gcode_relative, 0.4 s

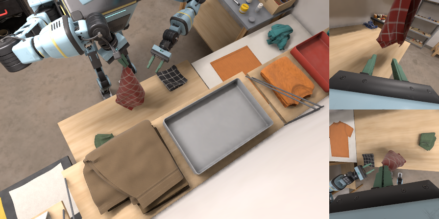R 450 -74 1190, 27 28 -92, 22 -95 -22, 2. L 400 110 931, 45 -83 -34, -87 -49 1, 43. Base. Camera 921 -271 1988, -25 27 -93, 53 84 10

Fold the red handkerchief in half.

T1 G91 G1 X0.9 Y0.4 Z-1.5 A1.3 B3.1 C-15.3 S0.6
